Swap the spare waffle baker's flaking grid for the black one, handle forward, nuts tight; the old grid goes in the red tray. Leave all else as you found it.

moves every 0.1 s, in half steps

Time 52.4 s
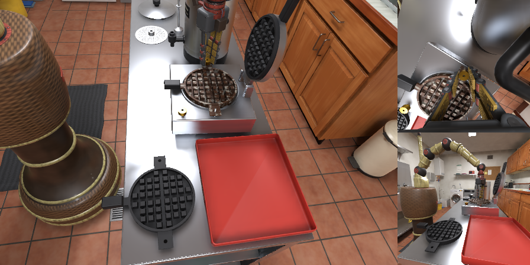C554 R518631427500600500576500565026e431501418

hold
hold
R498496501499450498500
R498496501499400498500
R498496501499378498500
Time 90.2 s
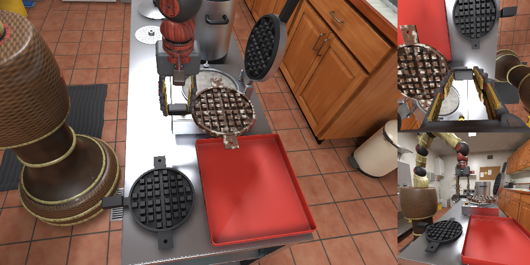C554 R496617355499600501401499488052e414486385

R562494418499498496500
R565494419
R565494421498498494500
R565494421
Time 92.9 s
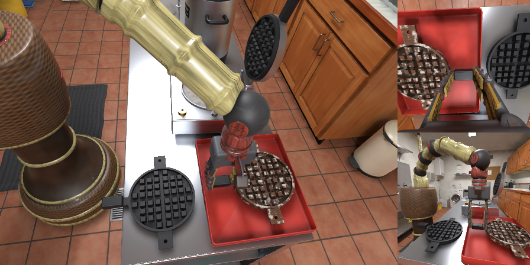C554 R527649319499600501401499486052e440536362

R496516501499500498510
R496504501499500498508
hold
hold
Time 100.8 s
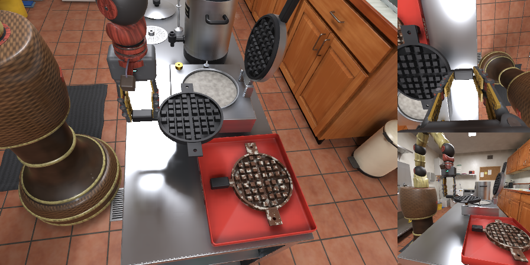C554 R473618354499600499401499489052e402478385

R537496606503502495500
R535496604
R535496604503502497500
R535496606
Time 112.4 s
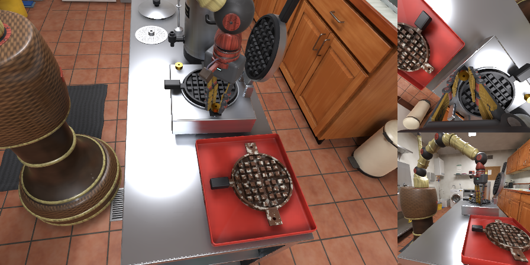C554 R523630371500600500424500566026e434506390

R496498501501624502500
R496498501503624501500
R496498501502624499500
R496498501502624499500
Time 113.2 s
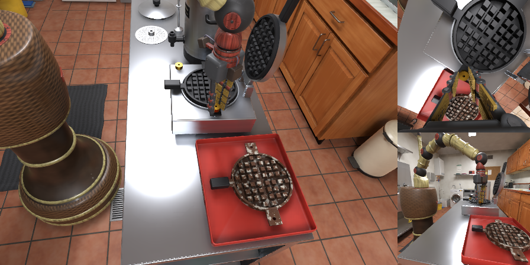C554 R523630371500600499581501559026e434506390

R496498501502624499500
R496498501502624499500
R496498501502624499500
R496498501502624499500
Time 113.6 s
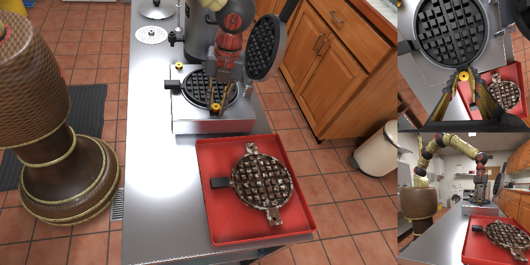C554 R523630371499600500596501473026e434506390

R496498501502624499510
R496498501500624500500
R496498501500618500500
R496498501500588500500
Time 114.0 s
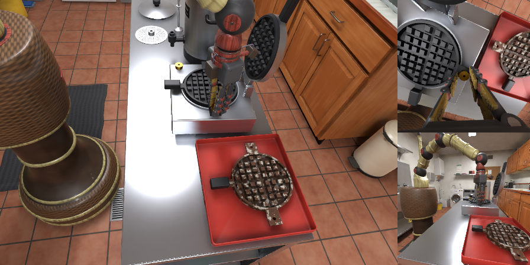C554 R523630371499600500543500410035e434507390

R498492501502548499500
R498492501500476500500
R498494501499414498500
R498496501499382498500
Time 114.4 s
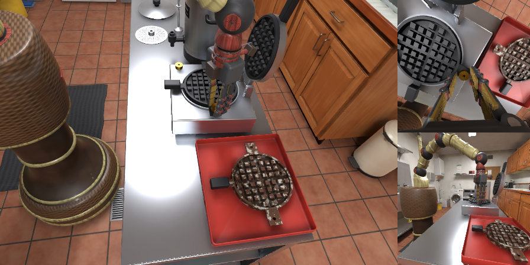C554 R523630371500600500566500425036e434506390

R498496501499376498500
R496496501497376499500
R496496501497376499500
R498494501500376500500
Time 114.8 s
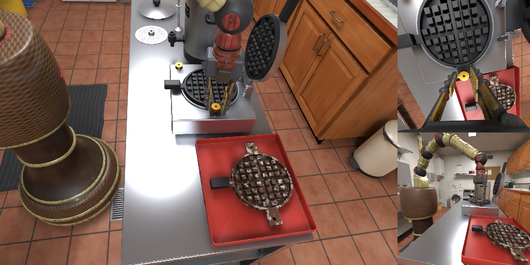C554 R523630371500600500600500506036e434506390

R498496501500376500500
R498496501500376500500
R496496501497376499500
R496496501499376498500
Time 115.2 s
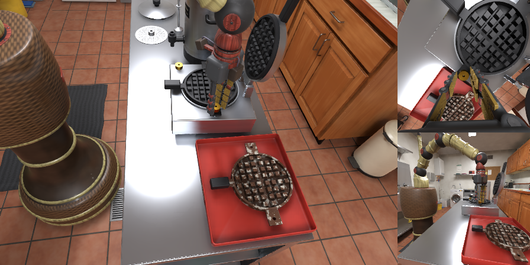C554 R523630371500600500558500582036e434506390

R496496501500376500500
R498496501498378501500
R498496501497378499500
R496496501499376498500
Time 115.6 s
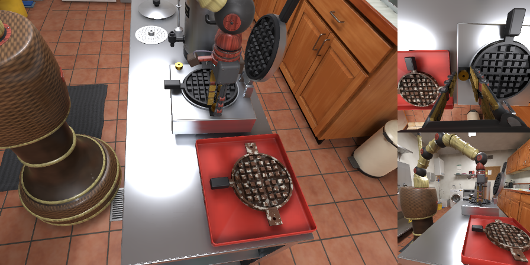C554 R523630371500600500472500596036e434506390

R496494501499376498500
R498496501499376498500
R498496501498376501500
R498496501498376501500
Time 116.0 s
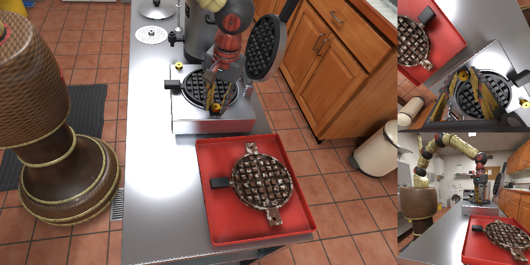C554 R523630371500600500407500538036e434506390

R498496501499376498500
R496496501499376498500
R496496501499376498485
R496496501500376500500
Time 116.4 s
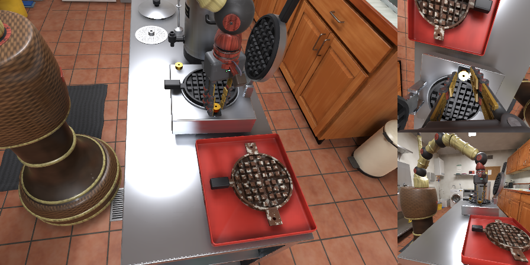C554 R523630371500600500408500461036e434506390

R496496501498382501500
R498496501499412498500
R499494503499446498500
R496496501500482500500
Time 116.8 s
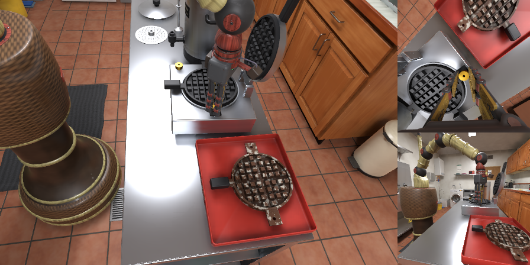C554 R523630371500600500452500412027e434507390

R496496501500514500500
R496496501500560500500
R496496501500600500500
R496496501500620500500
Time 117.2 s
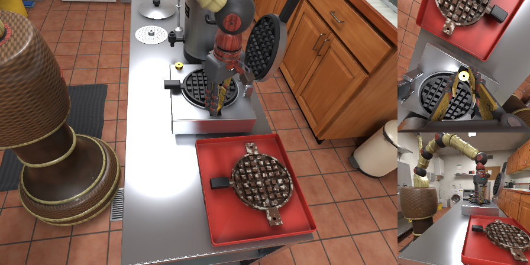C554 R523630371500600500415500447026e434506390

R496496501502624499500
R496496501503624501500
R496496501503624501500
R496496501500624500500
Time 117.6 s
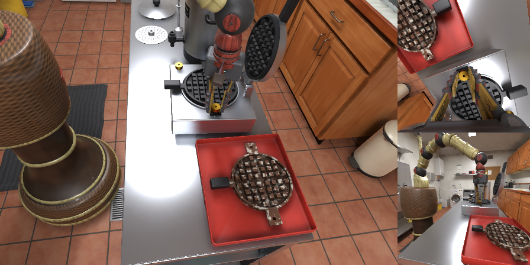C554 R523630371500600500402500522026e434506390

R496496501501624502500
R496496501503624501500
R496496501502624499500
R496496501502624499500
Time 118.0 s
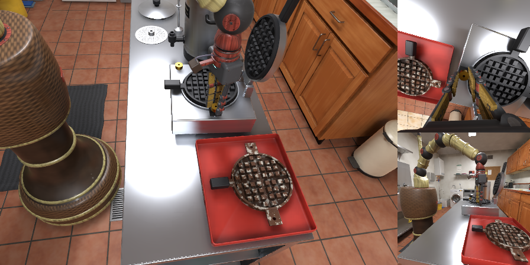C554 R523630371500600500457500590026e434506390

R496496501503624501500
R497496503503624501500
R497496503502624499500
R497496503502624499500
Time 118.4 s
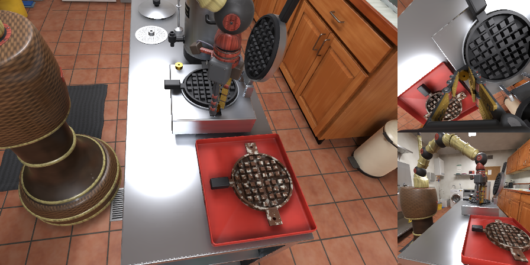C554 R523630371500600499553501585026e434506390

R497496503502624499500
R496496501502624499500
R496496501502624499500
R498496501502624499500
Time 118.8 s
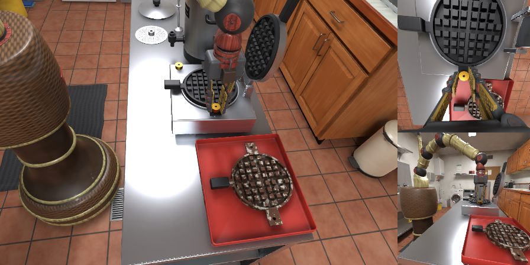C554 R523630371500600499598500522026e434506390

R498496501502624499500
R498496501502622499500
R498496501502622499510
R498496501500624500500
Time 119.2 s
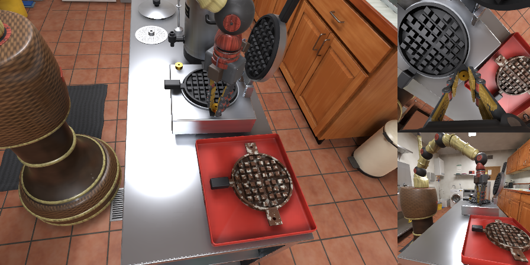C554 R523630371500600500578500438026e434507390

R498496501500618500500
R496496501500582500500
R496496501500542500500
R496496501500516500500
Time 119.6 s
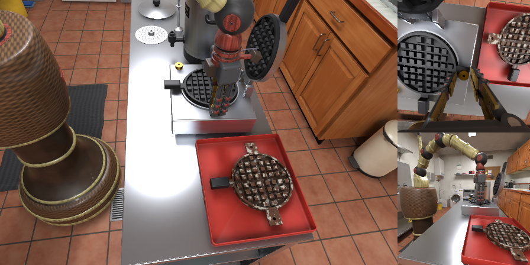C554 R523630371500600500527500404036e434507390

hold
hold
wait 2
R498494501500450500500
R498494501500400500500
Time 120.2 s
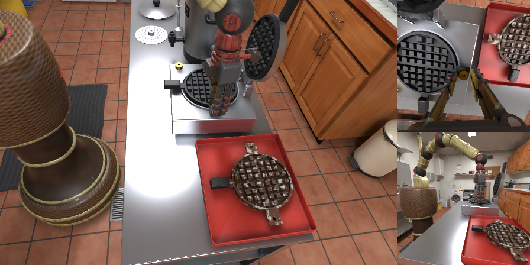C554 R523630371500600500538500408036e434507390

R498496501499378498500
R496496501499376498500
R496496501500376500500
R498496501498376501500
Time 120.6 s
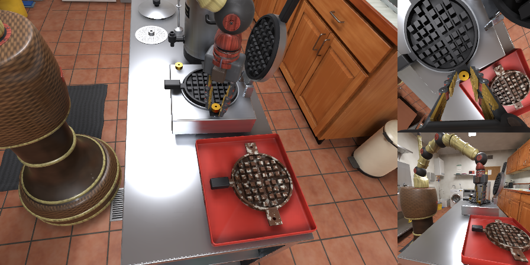C554 R523630371500600500592500462036e434507390

R498496501497376499500
R496496501499376498500
R496496501500376500500
R496496501500376500500
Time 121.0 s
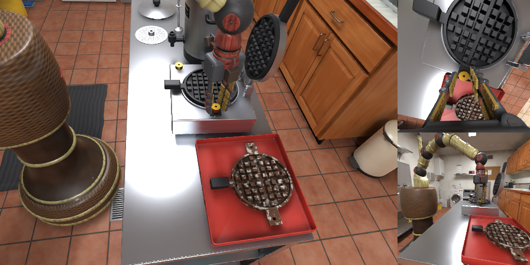C554 R523630371500600500581500558036e434507390

R498496501499376498500
R498496501499376498500
R496496501497376499500
R496496501497378499500
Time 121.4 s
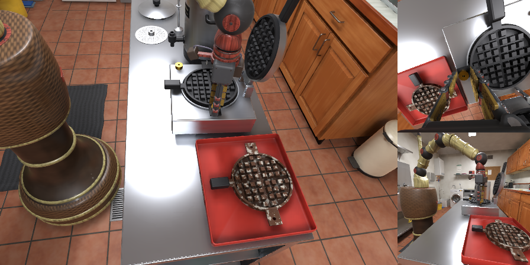C554 R523630371500600500505500600036e434506390

R496496501498378501500
R498496501500376500500
R498496501500376500500
R498496501499376498500
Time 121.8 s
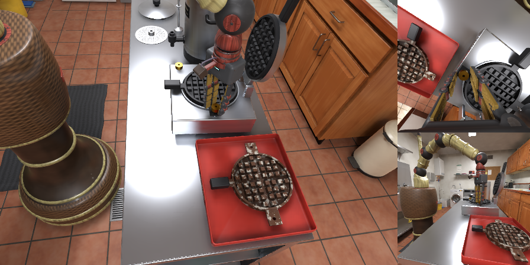C554 R523630371500600500425499567036e434507390

R496496501499376498500
R496496501497376499500
R496496501497376499500
R499496503499376498485
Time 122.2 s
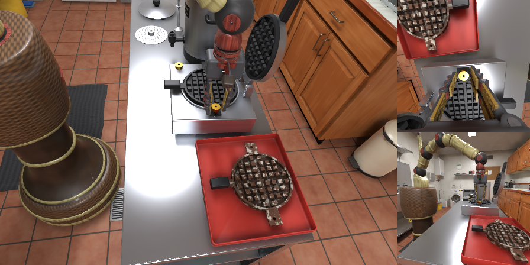C554 R523630371500600500400500494036e434507390

R496496501500376500500
R496496501500382500500
R496496501499412498500
R498496501499446498500
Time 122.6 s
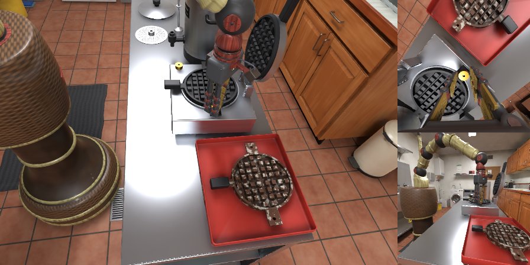C554 R523630371500600500444500417031e434507390

R496494501500482500500
R498494501500514500500
R498494501500560500500
R498494501500600500500
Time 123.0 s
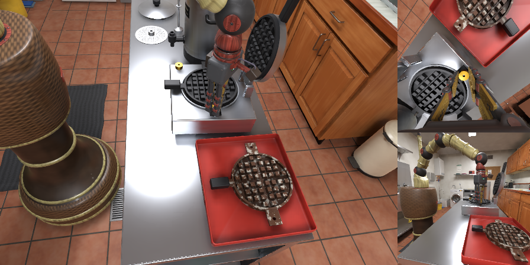C554 R523630371500600500437500423026e434507390

R496494501500620500500
R496494501500622500500
R496494501501624502500
R496494501503624501500
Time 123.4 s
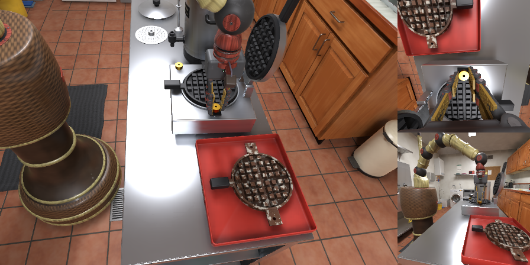C554 R523630371500600500400500500026e434507390

R496494501502624499500
R496494501501624502500
R496494501501624502500
R496494501503624501500
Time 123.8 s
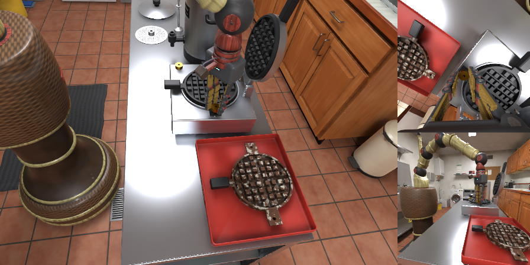C554 R523630371500600500437500578026e434507390

R496494501502624499500
R496494501502624499500
R496494501503624501500
R497494503503624501500
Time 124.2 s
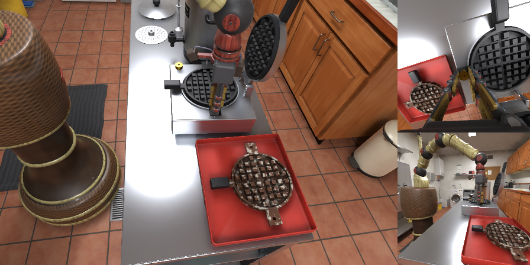C554 R523630371500600499522501598026e434506390

R497494503503624501500
R497494503502624499500
R497494503502624499500
R497494503502624499500
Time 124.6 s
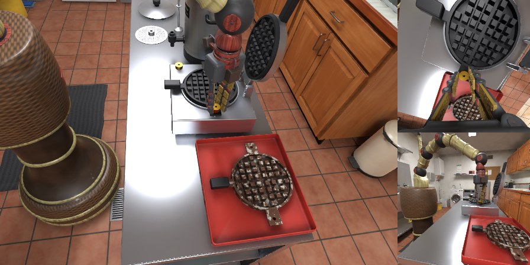C554 R523630371500600499590501543026e434507390

R497494503502624499500
R499494503502624499500
R498494501502624499500
R498494501502624499510
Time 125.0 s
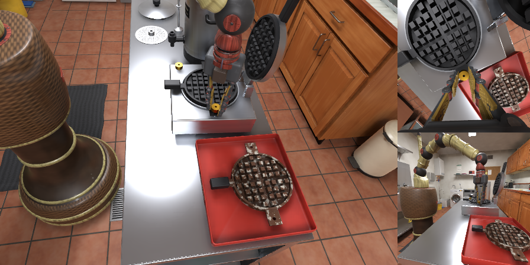C554 R523630371500600500594500467026e434507390

R498494501500624500500
R498494501500616500500
R498494501500582500500
R496496501
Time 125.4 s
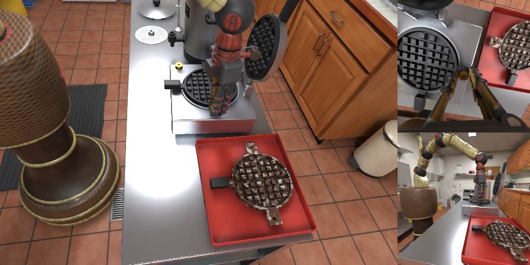C554 R523630371500600500533500406035e434507390

R496498501500466500500
R496498501500408500500
R496498501500380500500
R496496501500376500500
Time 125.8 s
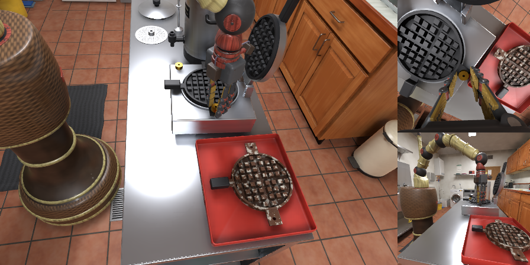C554 R523630371500600500574500433036e434507390

R496496501499376498500
R496496501499376498500
R496496501499376498500
R498496501498376501500
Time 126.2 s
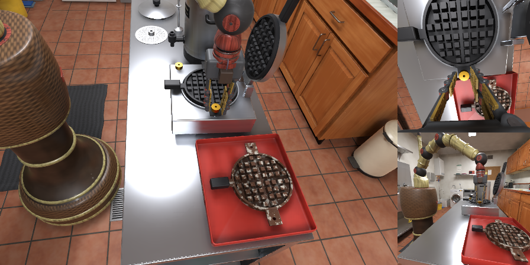C554 R523630371500600500599500517036e434507390

R498496501498376501500
R498496501500376500500
R496496501499378498500
R496496501499378498500
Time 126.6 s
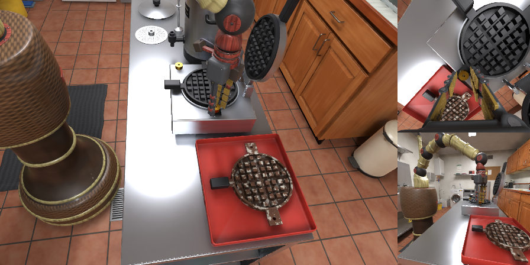C554 R523630371500600500548500588036e434507390

R496496501499376498500
R498494501500376500500
R498496501498376501500
R498496501497376499500
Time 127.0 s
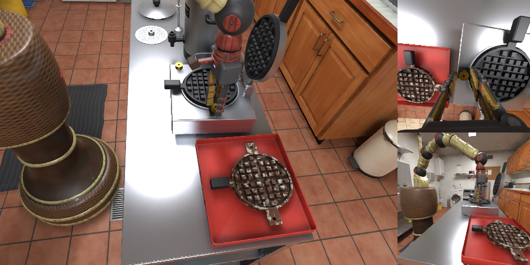C554 R523630371500600500462500592036e434507390

R496496501499376498500
R496496501499376498500
R498496501499376498500
R498496501497376499500
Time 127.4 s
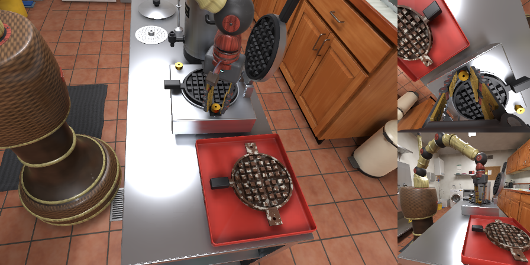C554 R523630371500600500404500527036e434507390

R498496501497376499500
R497496503500376500485
R496496501500378500500
R496496501499384498500
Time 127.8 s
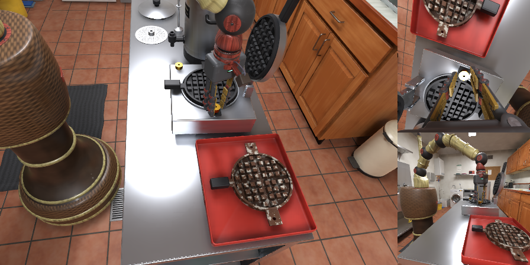C554 R523630371500600501413500451036e434507390

R496496501499410498500
R496494501500444500500
R498494501500474500500
hold
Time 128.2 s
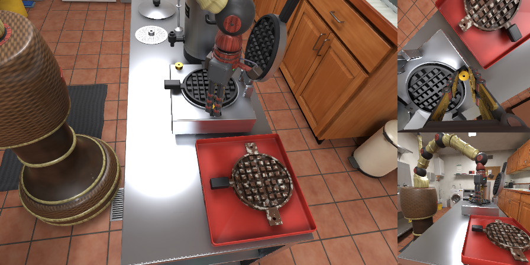C554 R523630371499600501453500412027e434507390

hold
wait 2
Re511498501
R498492501
hold
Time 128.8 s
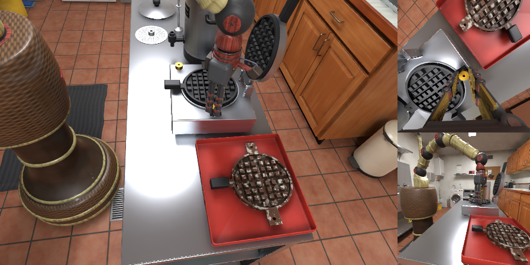C554 R523630371499600501454500411026e434507390

hold
R498492501500550500500
R498492501500600500500
R498492501500622500500
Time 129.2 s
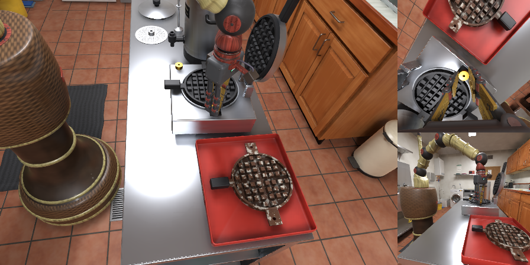C554 R523630371500600501434500425026e434506390

R498492501500622500500
R498492501500624500500
R498492501500624500500
R498492501501624502500
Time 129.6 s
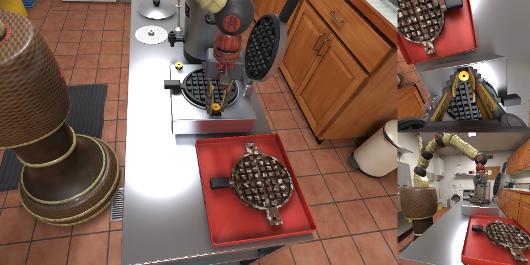C554 R523630371500600500400500504026e434506390

R496492501503624501500
R496492501502624499500
R496492501502624499500
R496492501501624502500
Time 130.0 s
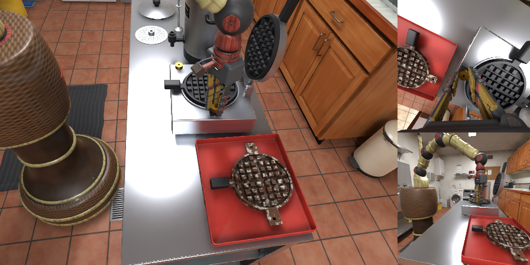C554 R523630371500600500441500581026e434506390

R496492501503624501500
R496492501502624499500
R496492501502624499500
R496492501502624499500
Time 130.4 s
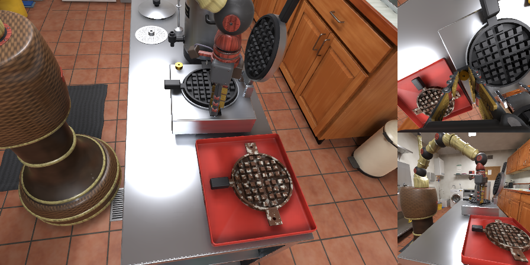C554 R523630371500600500537500593026e434506390

R498492501502624499500
R498492501502624499500
R499492503502624499500
R499492503502624499500
